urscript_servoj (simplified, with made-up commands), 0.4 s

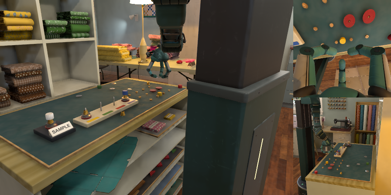R joints 51 57 46 41 -114 81, 470 -379 893, 0 0 -100, -48 -88 -1, 31, tips 0 -24 136, 21 12 136, -21 12 136. Torso joints 624. Base. Camera -282 418 1145, 69 -65 -32, -68 -73 -1
servoj([0.8936, 0.9898, 0.8042, 0.7147, -1.9930, 1.4162])
rq_move(201)
set_thumb([0.000, -0.024, 0.136])
set_index([0.021, 0.012, 0.136])
set_middle([-0.021, 0.012, 0.136])
set_torso([0.624])
set_base([0.000, 0.000, 0.0000])

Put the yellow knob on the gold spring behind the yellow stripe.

servoj([0.8931, 1.0097, 0.7402, 0.6964, -1.9869, 1.3497])
